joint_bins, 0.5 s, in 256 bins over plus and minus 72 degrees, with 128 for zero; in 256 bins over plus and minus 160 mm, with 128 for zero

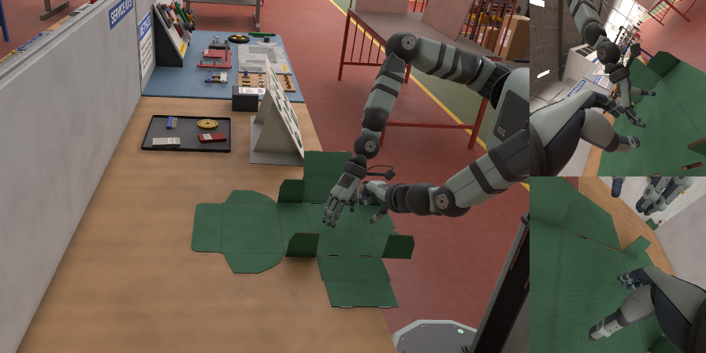R joints 109 11 34 98 8 11 -50, 512 -18 31, -2 0 -100, 71 70 -1, 81, tips 12 -10 103, 18 89 104, 3 90 105, -11 90 102. L joints 122 34 15 113 -30 -5 -94, 484 89 129, 26 -33 -91, -25 88 -39, 44, tips 13 -7 105, 20 -62 106, 5 -64 105, -8 -33 56. Torso joints 785. Base. Camera 829 1033 747, -8 -87 -49, -100 5 7

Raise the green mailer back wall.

122 121 125 111 115 106 106 255 128 128 128 128 128 128 128 128 128 128 128 128 125 107 129 84 140 89 140 85 128 123 128 128 131 128 128 128 128 128 127 128 128 128 128 128
